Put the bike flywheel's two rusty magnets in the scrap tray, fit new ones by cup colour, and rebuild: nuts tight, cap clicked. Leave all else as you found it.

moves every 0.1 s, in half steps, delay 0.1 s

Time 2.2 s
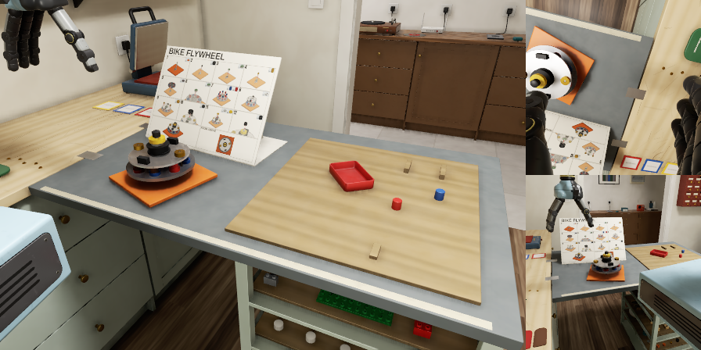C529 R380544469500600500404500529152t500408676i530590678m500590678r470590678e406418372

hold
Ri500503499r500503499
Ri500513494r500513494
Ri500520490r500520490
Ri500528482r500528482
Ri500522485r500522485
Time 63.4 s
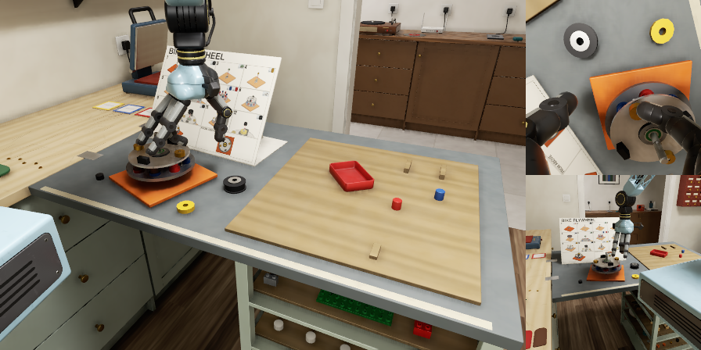C529 R456589460498600499415498447067t500446676i530621660m500535664r470625657e461438378

R466480510498506501500t500511489m500498499
R465482511501506502500t500511484m500497499
R462482511501506502500t500511487
R462482511498506501500t500510492
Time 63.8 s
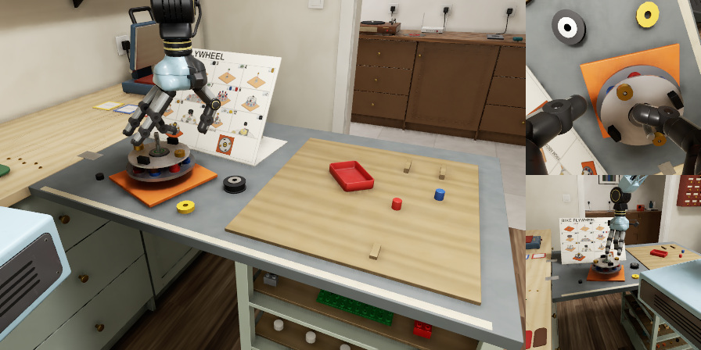C529 R449584463497600499413497450048t500459666i530621660m500531660r470625657e457436379

R462484511498506501500t500504500
R462488511500506500500t500498504i500501499m500494498r500497503
R462488511500506500500t500494502i500503497m500500501r500501500
R461490512500506500500t500499498m500501501
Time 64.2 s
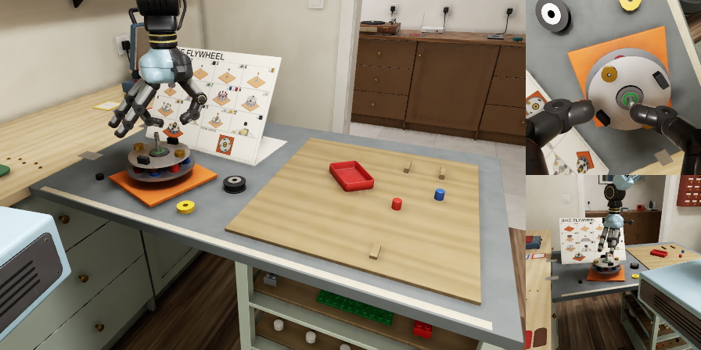C529 R440581465497600499411497454037t500467660i530621660m500527659r470624657e452434380

R461494512498506501500t500502497r500501499
R461496512500506503500t500504498
R461500512501506502500
R462504511500506500500t500503500
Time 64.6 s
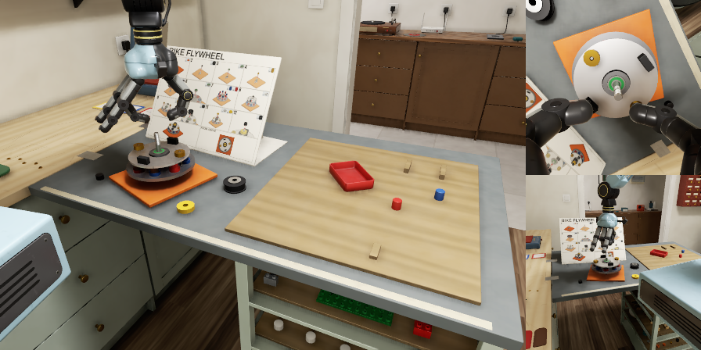C529 R432579467496600498409496459039t500466658i530621661m500528660r470623658e448434382

R459508511498506501500t500503500i500505496r500503497
R462512511498506501500
R464516510500504500500
R466518510501504502500i500501499
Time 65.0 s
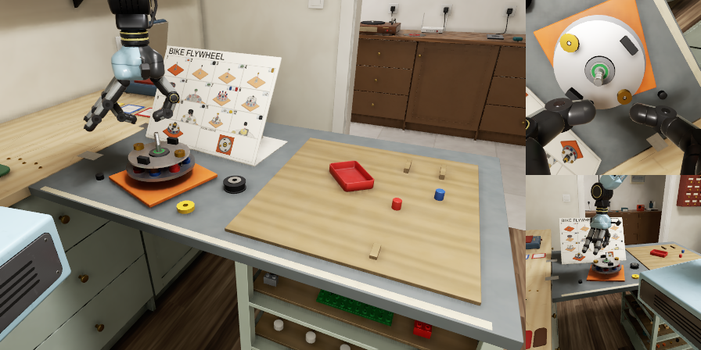C529 R423581470496600498407495463036t500469658i530623658m500528660r470622659e444435386

R471524509501504502500
R481530505500504500500
R487530503
R494526502
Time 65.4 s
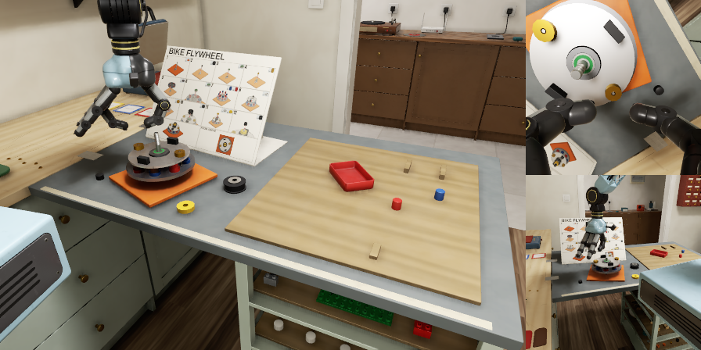C529 R417586472495600498406495466035t500469658i530625657m500528660r470622659e442438391

R500524500
R500522500
R500516500
R500510500
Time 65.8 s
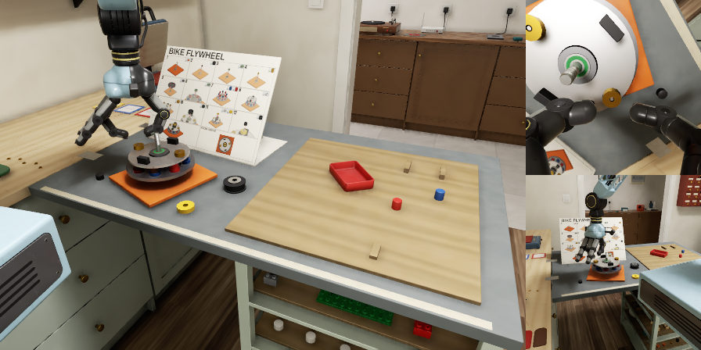C529 R416592472495600498406495466035t500469658i530625657m500528660r470622659e442441394

hold
hold
hold
R500500500
R500504500
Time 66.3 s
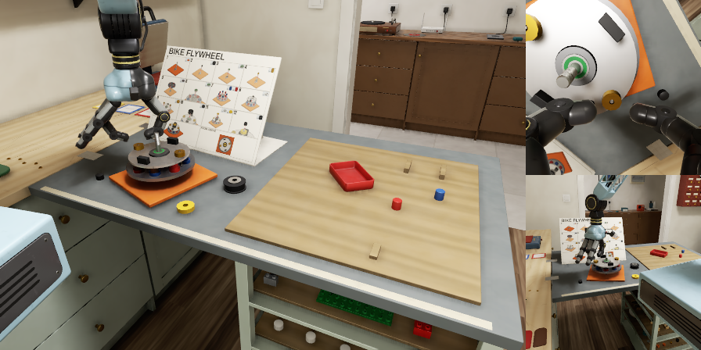C529 R416593472495600498406495466035t500469658i530625657m500528660r470622659e442442395

R500506500
R499506498
R499506498
R500508500
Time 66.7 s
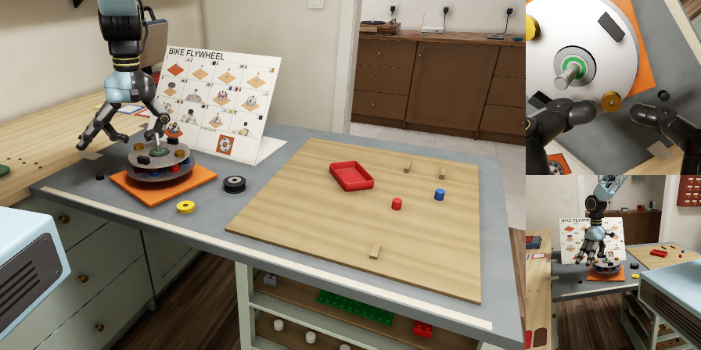C529 R416594472495600498406495466035t500469658i530625657m500528660r470622659e442442395

R500510500
R502512499
R502510499
R500510500
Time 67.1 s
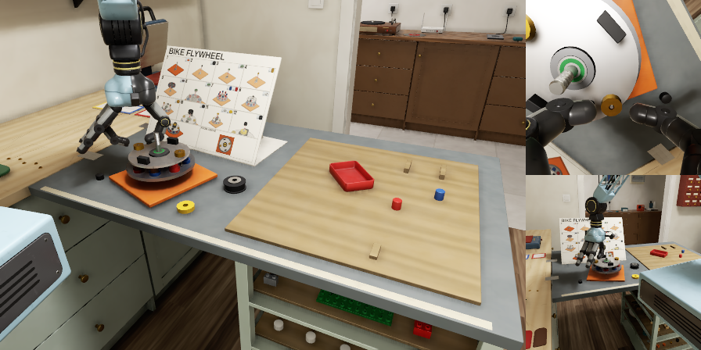C529 R416597472495600498406495466035t500469658i530625657m500528660r470622659e442443396

R500510500
R500512500
R500512500
R500510500
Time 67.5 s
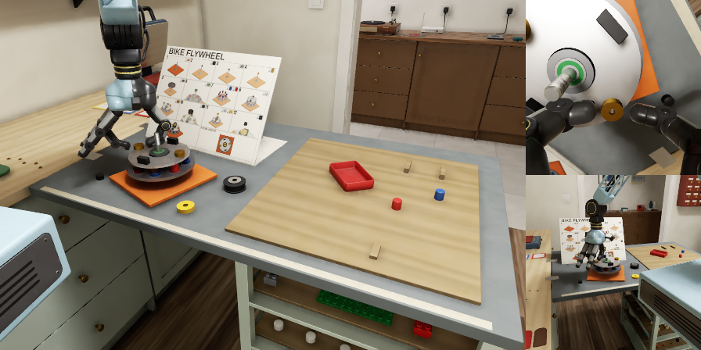C529 R416599472495600498406495466035t500469658i530625657m500528660r470622659e442445398

R500508500
R500500500
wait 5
Rt500501500m500499500r500502498
R499498498t500504500m500495500
Rt500508500m500492500
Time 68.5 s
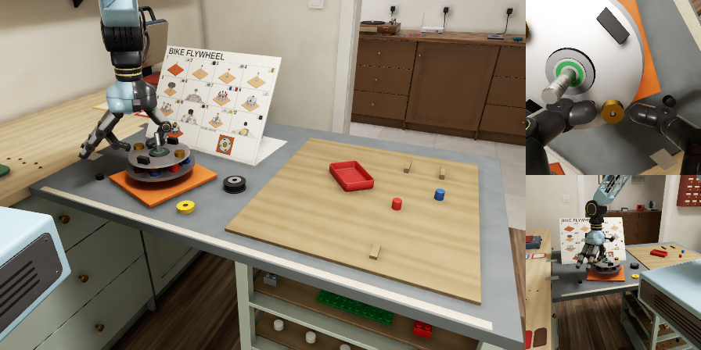C529 R416600472495600498406495466035t500470658i530625657m500528660r470622659e442445398

Rt500511500m500490500
R500500500500498500500t500503498i500498502m500494497r500502498
Rt500507496i500495504m500488493r500499501
Rt500511492i500493506m500480487r500496503
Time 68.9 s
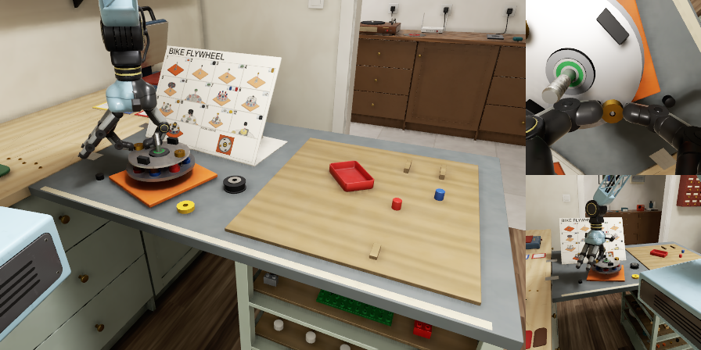C529 R416600472495600498406495466020t500477659i530624657m500520660r470621660e442445398

R500500500t500514492i500493506m500479487r500493506
Rt500515492i500492506m500477487r500492506
Rt500515493i500492506m500477488r500492506
Ri500492506r500492505
